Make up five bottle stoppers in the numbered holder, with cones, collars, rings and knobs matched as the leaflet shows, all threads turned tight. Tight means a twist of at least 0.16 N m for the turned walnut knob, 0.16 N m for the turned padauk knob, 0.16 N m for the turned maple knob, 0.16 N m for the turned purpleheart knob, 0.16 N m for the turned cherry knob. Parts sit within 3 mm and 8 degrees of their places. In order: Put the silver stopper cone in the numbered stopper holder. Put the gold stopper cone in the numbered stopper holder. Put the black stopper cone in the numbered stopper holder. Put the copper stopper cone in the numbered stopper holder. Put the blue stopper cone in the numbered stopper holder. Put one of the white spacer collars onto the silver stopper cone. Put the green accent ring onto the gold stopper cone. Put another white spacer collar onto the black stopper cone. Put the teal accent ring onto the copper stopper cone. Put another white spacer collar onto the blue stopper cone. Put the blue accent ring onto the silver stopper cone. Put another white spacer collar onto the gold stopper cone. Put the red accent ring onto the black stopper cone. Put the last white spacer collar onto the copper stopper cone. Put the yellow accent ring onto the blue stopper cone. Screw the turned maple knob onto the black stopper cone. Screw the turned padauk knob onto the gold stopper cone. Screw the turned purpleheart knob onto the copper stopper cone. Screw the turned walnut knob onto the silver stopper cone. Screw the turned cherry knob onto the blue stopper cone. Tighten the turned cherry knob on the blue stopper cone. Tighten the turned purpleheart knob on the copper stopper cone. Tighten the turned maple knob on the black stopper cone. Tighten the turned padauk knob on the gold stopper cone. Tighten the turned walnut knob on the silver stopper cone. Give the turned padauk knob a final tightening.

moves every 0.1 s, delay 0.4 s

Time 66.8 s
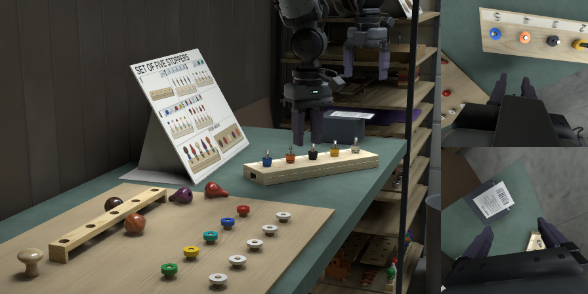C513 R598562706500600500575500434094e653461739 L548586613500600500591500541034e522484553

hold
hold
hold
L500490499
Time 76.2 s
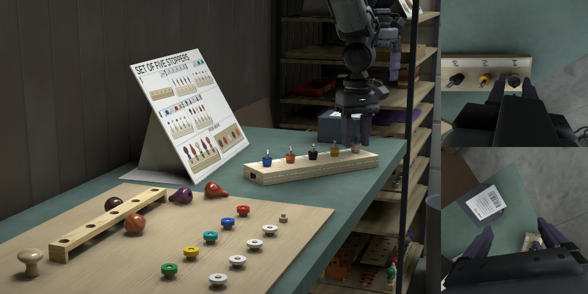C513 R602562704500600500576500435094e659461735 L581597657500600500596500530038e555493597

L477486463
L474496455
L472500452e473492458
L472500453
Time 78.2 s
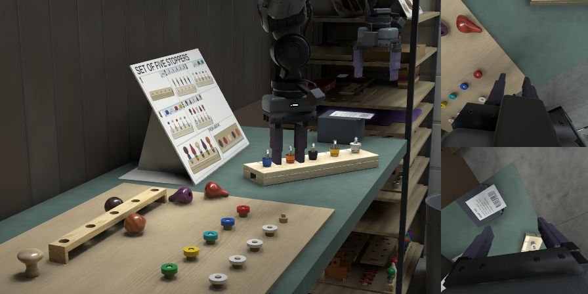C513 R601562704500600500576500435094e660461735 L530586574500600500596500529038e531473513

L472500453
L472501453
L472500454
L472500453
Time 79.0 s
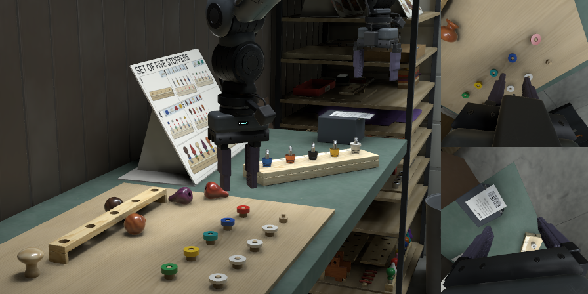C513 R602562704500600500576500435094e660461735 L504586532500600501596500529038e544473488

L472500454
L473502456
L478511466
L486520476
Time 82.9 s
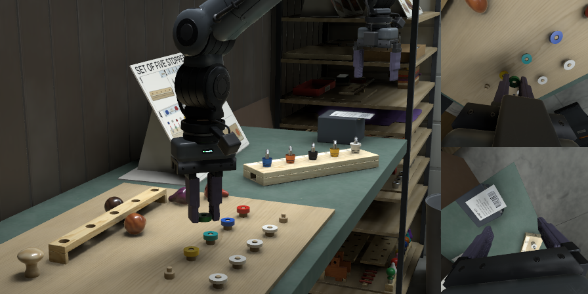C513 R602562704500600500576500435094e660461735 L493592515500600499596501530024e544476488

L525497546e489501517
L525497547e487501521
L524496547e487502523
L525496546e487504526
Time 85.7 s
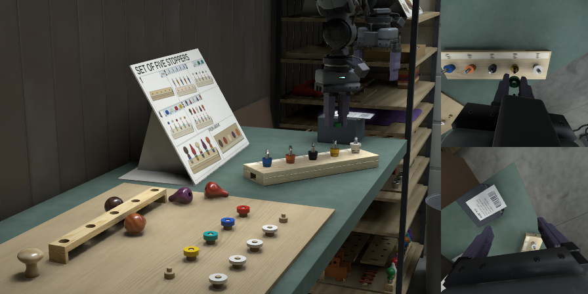C513 R602562704500600500576500435094e659461735 L567583650499600500596501529024e544485587

L499516500500500499500
L500517500
L500514499
L500513500
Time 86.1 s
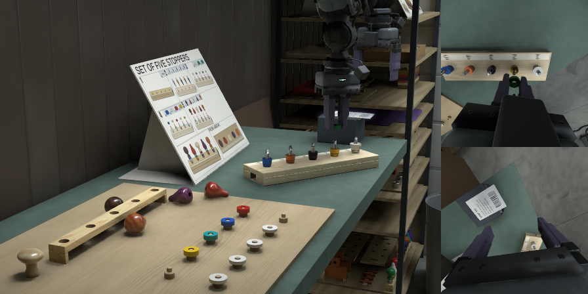C513 R601562704500600500576500435094e659461735 L567584650499600500596501529024e544485588

L500512500
L500512500
L500511500
L500506500
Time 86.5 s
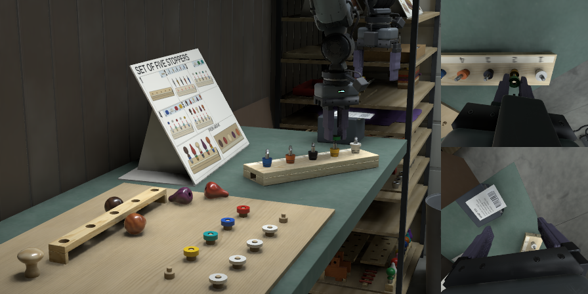C513 R602562704500600500576500435094e659461735 L567592650500600500596500529024e545489588

L500502500
hold
hold
L500500500500500500512
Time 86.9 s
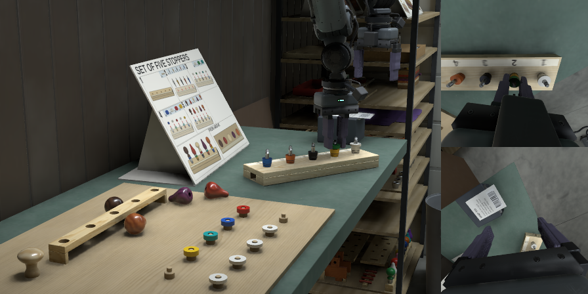C513 R602562704500600500576500435094e659461735 L567597650500600500596500529024e547492588

hold
hold
hold
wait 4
L500490500
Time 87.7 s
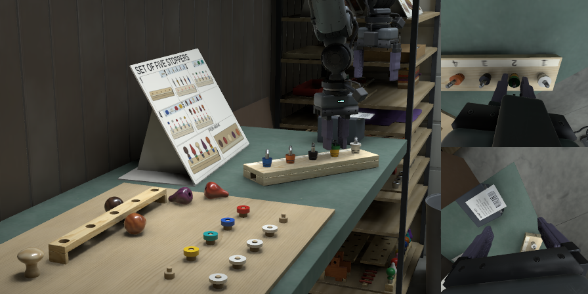C513 R602562704500600500576500435094e659461735 L567597650500600500596500529036e547493588

L499481497
L494477487e485483486
L489478475500500500505
L484486463
L482496455
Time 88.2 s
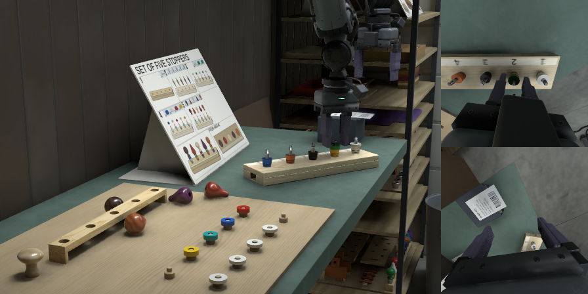C513 R602562704500600500576500435094e659461735 L567594650500600500596500529036e547492588

L481500451
L481501451e483493456
L481501452e486491456
L481500452e489492454
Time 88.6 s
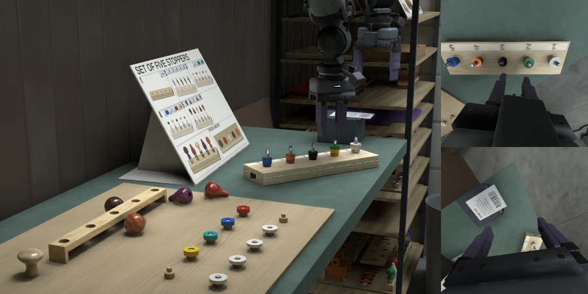C513 R601562704500600500576500435094e660461735 L561586637500600500596500529040e538486578

L481500452
L481500451
L481500452
L481500453e501490452
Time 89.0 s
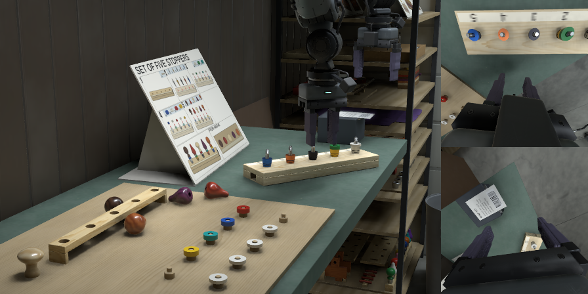C513 R602562704500600500576500435094e660461735 L553586615500600500596500529041e530483557

L481500452
L481500452
L481500451
L480500452e514491456
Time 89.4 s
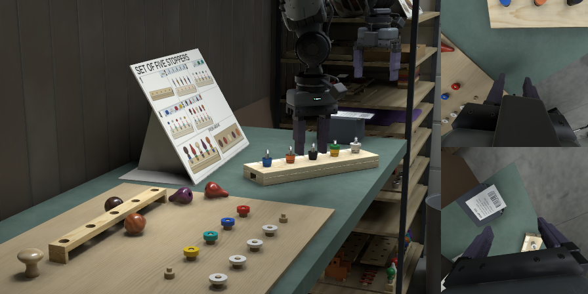C513 R602562704500600500576500435094e660461735 L544586594500600500596500529041e528480535

L481500452e516491459
L481500452e518492461
L481501452
L480500452
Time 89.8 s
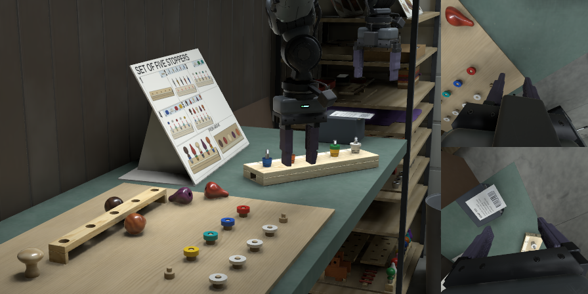C513 R602562704500600500576500435094e660461735 L535586573500600500596500529041e531477513

L481501453
L483504456
L487512466
L491520477
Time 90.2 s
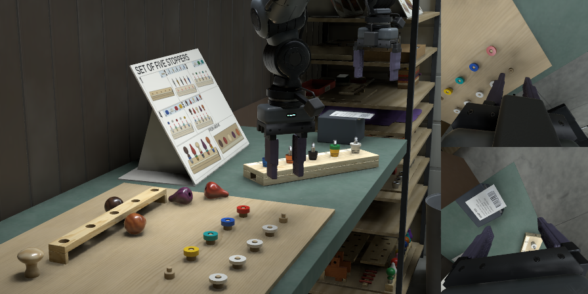C513 R602562704500600500576500435094e660461735 L526586551500600500596500529041e539473495

L496522489
L499518497
L500510500
hold
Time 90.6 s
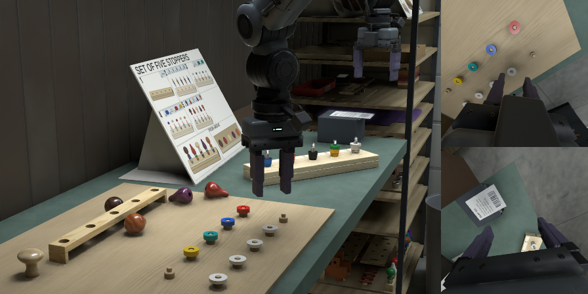C513 R601562704500600500576500435094e660461735 L520590534500600500596499529041e547473484

hold
hold
hold
hold
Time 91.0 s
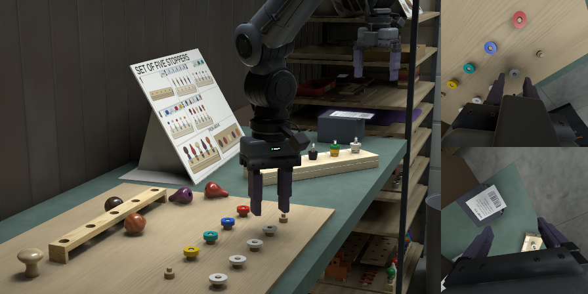C513 R602562704500600500576500435094e660461735 L519596532500600500596500529041e546476485

L500509501
L500518501
L501520501
L500517500
L500510500
hold
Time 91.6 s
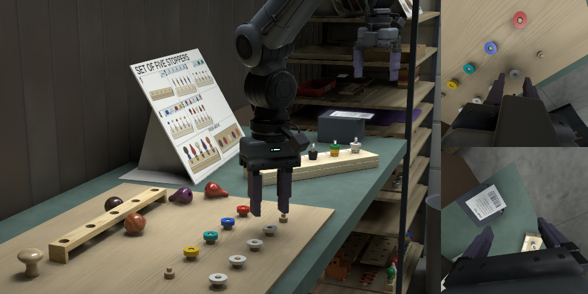C513 R601562704500600500576500435094e660461735 L519598532500600500596500530041e546477486

hold
L499499500500500500460
hold
L500500500
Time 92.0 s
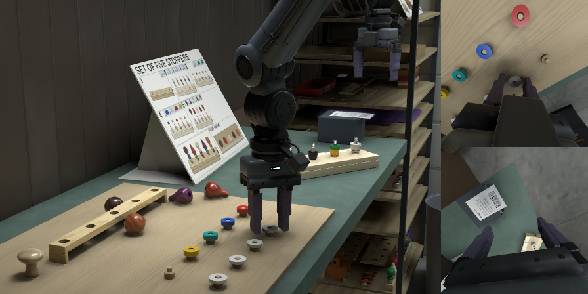C513 R602562704500600500576500435094e660461735 L519605532500600500596500529041e544480489

hold
hold
hold
hold
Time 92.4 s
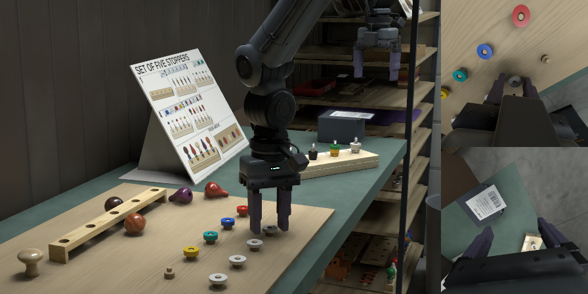C513 R602562704500600500576500435094e660461735 L519605532500600500596500529041e544480489

hold
L500490501
L501480503
L504475514
L509476528
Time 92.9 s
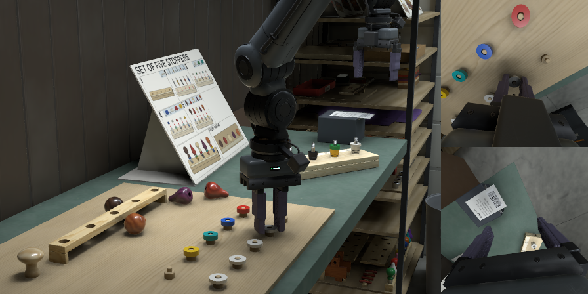C513 R602562704500600500576500435094e660461735 L519605532500600500596500529026e544480489

L512483541
L514490548
L515493552
L515494552e479503538
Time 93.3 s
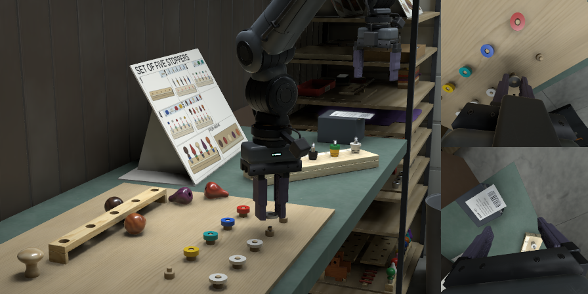C513 R601562704500600500576500435094e660461735 L520598535500600500596500529026e545477487

L515494551
L515493552
L516494551
L516494551e487503549
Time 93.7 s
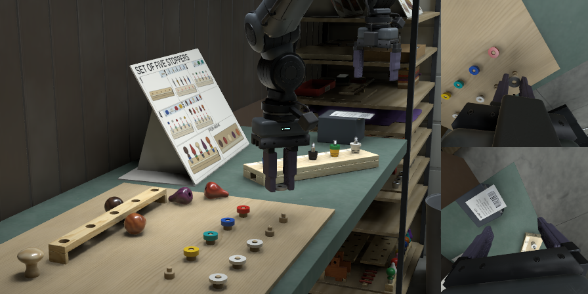C513 R602562704500600500576500435094e660461735 L526592555500600500596500529026e539478497

L515494552
L514493552
L516493551
L516493551
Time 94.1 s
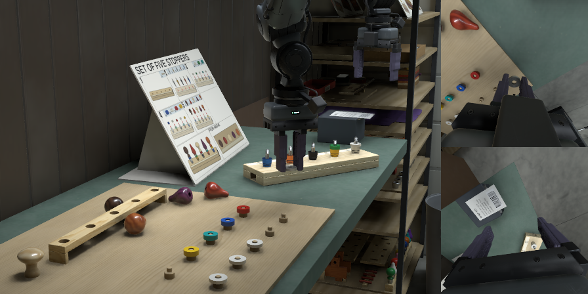C513 R602562704500600500576500435094e659461735 L533589578500600500596500529026e531481516

L515494551e503502551
L514494551e506500551
L514493551e509500549
L515493551
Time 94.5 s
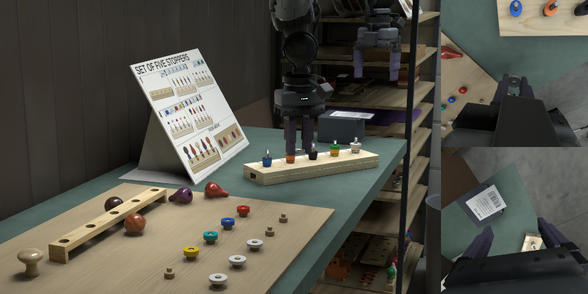C513 R602562704500600500576500435094e659461735 L540586601500600500596500529026e528482538

L514494547
L512496540
L508502526
L504508514
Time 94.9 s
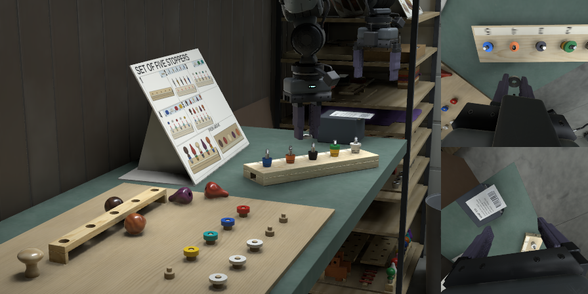C513 R601562704500600500576500435094e659461735 L547583624501600500596500529026e531483560

L501507505
hold
hold
hold
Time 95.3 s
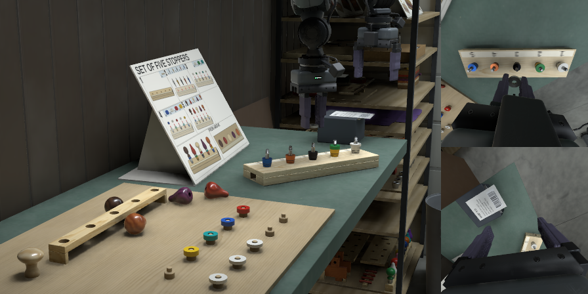C513 R602562704500600500576500435094e659461735 L552583642500600500596500529026e538485577

L501509499
L501517499500500501500
L501518500
L500515500
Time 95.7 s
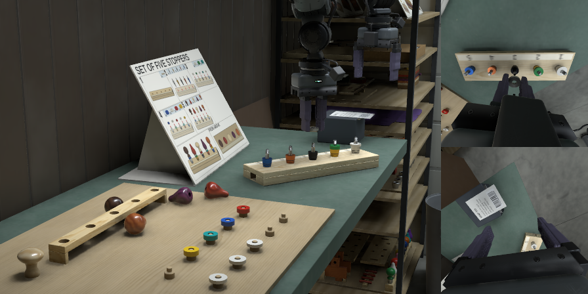C513 R602562704500600500576500435094e659461735 L552584643500600500596500529026e538485577

L500513499
L500513500
L500513500e503504504
L500511500
